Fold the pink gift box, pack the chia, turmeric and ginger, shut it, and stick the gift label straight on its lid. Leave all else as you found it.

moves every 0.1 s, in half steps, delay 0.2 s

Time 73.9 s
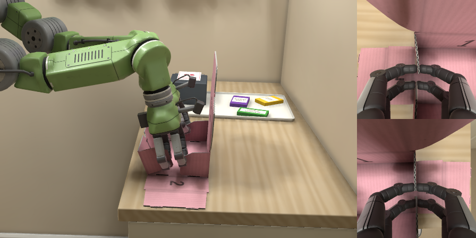C520 R502618494526597499495500400000t519492629i518506629m482507631r482493630e409564495 L506620545543590498495500400001t518511628i518494627m482492629r482507628e410564580

R497512500501500499500 L499488501t500502500i500498500m500499499r500501500
R500518500500500489500 L502474504t500506501i500492501m500493500r500509501
R503526500499500477500 L503458508500500503500t500502501i500496501m500497501r500505501
R503532500500500476500t499507497i500488494m500484490 L502448515495500509500t500507502i500491502m500492502r500509501
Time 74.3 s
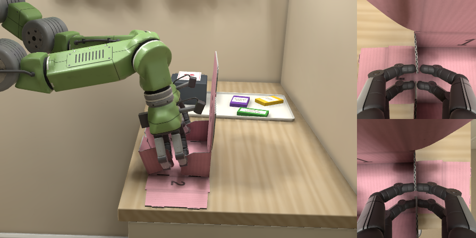C520 R503618494527596499495500400000t519492629i518506629m482507631r482493630e409564495 L506620545542591498495500400007t518513628i518491628m482490628r482509628e410564580

R499538499499500480500 L502450521486504515500t500511502i500487502m500488502r500512501
R499540499498500485500 L504464537481502518500t500515503i500483502m500483501r500517501
R497540500498500487500 L508480553478498518500i500487501
R494534500500500492500 L511504576479488516500
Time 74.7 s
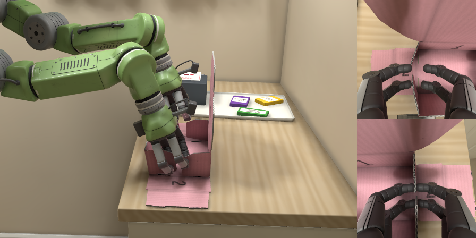C520 R504620494542591499495501400000t518491629i518506629m482507631r482493630e401569495 L506610548537593493494495400025t518522630i518481630m482481630r482519630e412560582

Rt500508496i500487493m500485490r500515491 L515524596483480512500
L517538606486476509500
L517538603488474508500t500500498i500499500
L511524568492482506500
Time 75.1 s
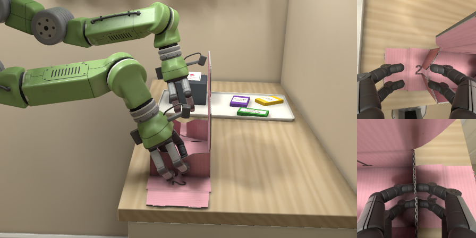C520 R505622494550587498495500400000t518492629i518506629m482507630r482493630e397572495 L508610563528594482502481402048t518532632i518469631m482468631r482532630e415558588

hold
hold
L500500497501500499500
hold
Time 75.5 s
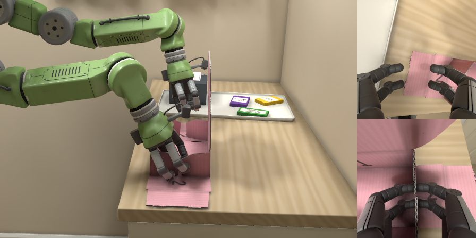C520 R505622494549587498495500400000t518492629i518506629m482507630r482493630e397572495 L510616577526594479515474405048t518532630i518468631m482468631r482532630e417559592

hold
hold
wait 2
L501500496
hold
